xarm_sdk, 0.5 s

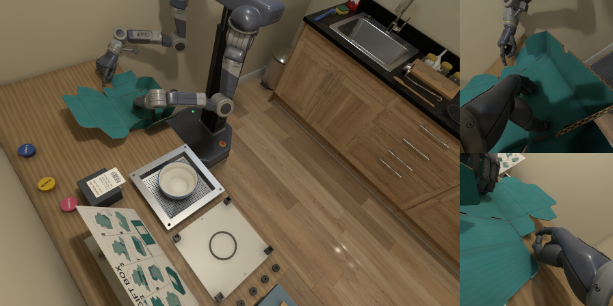R 498 -214 785, 37 25 -90, 74 50 44, 0, tips 32 79 94, 29 109 121, 5 40 64, -10 38 59, -22 38 54. L 447 72 797, 1 -1 -100, -1 100 -1, 79, tips 15 0 124, 21 -93 125, 4 -94 125, -13 -95 122, -28 -96 107. Base. Camera 866 848 1814, -49 -30 -82, -74 64 21
right.set_servo_cartesian([498.4, -214.1, 784.9, 153.7, 0.0, 123.9])
right.set_gripper_position(0)
right.move_thumb(32.3, 78.5, 94.4)
right.move_index(29.1, 109.5, 121.2)
right.move_middle(5.3, 40.3, 64.2)
right.move_ring(-10.2, 37.6, 58.7)
right.move_little(-22.3, 37.9, 54.2)
left.set_servo_cartesian([446.5, 71.5, 796.6, -179.5, 0.3, -179.4])
left.set_gripper_position(698)
left.move_thumb(14.7, 0.1, 124.3)
left.move_index(20.9, -93.1, 125.5)
left.move_middle(4.2, -94.3, 124.8)
left.move_ring(-12.7, -94.9, 121.8)
left.move_little(-28.1, -95.5, 106.8)
base.move(0.0, 0.0, 0.0)

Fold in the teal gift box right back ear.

right.set_servo_cartesian([496.0, -184.9, 786.0, 149.5, 0.1, 126.3])
right.move_thumb(32.2, 78.5, 94.4)
right.move_index(29.2, 110.0, 120.7)
right.move_middle(5.3, 40.3, 64.1)
right.move_ring(-10.3, 37.7, 58.7)
right.move_little(-21.8, 38.1, 54.7)
left.set_servo_cartesian([446.0, 72.6, 789.2, -179.5, -0.1, -179.4])
left.set_gripper_position(688)
left.move_thumb(15.4, -0.5, 124.6)
left.move_index(20.9, -93.3, 125.5)
left.move_middle(4.1, -93.7, 124.8)
left.move_ring(-12.7, -95.2, 121.7)
left.move_little(-28.0, -95.5, 106.9)
base.move(0.0, 0.1, 0.0)
